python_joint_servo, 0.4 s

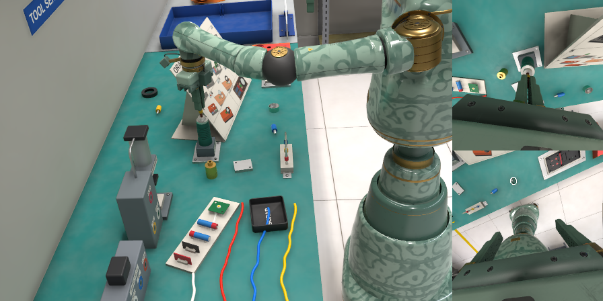R joints 119 35 -80 119 -104 124 -135, 328 -117 363, 0 0 -100, 0 -100 0, 110. L joints 89 18 -77 49 -141 117 152, 618 197 175, -1 0 -100, -31 -95 0, 4. Torso joints 389. Base. Camera 157 1402 930, 25 -77 -58, -97 -24 -10
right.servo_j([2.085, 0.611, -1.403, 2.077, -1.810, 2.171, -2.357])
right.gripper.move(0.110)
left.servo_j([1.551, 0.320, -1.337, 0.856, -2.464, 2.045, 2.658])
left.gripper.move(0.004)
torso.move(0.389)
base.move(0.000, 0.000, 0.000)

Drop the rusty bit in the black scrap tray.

right.servo_j([2.085, 0.610, -1.402, 2.078, -1.810, 2.171, -2.356])
left.servo_j([1.595, 0.320, -1.357, 0.851, -2.460, 2.091, 2.633])
left.gripper.move(0.000)
